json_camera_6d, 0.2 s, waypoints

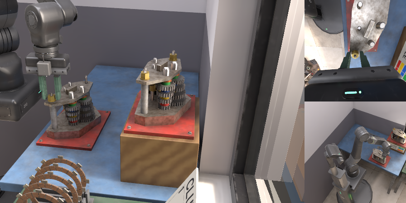R -294 -19 978, -3 90 44, 100 4 -1, 28. Base. Camera 566, 3 -90 -44
{"arm": {"position": [-0.294, -0.019, 0.978], "rotation": [0.023, -0.437, 0.899, 0.999, 0.041, -0.006], "gripper": 0.028}, "base": [0.000, 0.000, 0.000]}

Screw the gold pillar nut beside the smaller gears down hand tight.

{"arm": {"position": [-0.294, -0.019, 0.978], "rotation": [-0.017, -0.439, 0.898, 0.999, 0.024, 0.031], "gripper": 0.013}, "base": [0.000, 0.000, -0.001]}
